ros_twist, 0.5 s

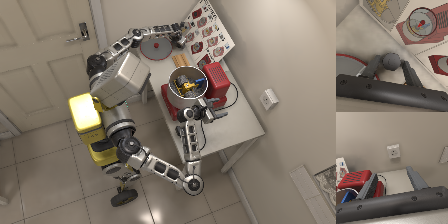R 520 -173 332, 94 3 -34, 3 -100 -1, 70. L 630 462 22, 30 16 -94, 47 -88 0, 55. Base. Camera -37 -620 1491, 24 39 -89, 92 -39 7

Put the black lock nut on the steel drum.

right_twist: {linear: {x: 0.000, y: 0.000, z: 0.000}, angular: {x: 0.00, y: 0.00, z: 0.00}}
right_gripper: {position: 0.070}
left_twist: {linear: {x: 0.000, y: -0.001, z: 0.038}, angular: {x: 0.00, y: 0.00, z: 0.00}}
left_gripper: {position: 0.031}
cmd_vel: {linear: {x: 0.000, y: 0.000}, angular: {z: 0.000}}
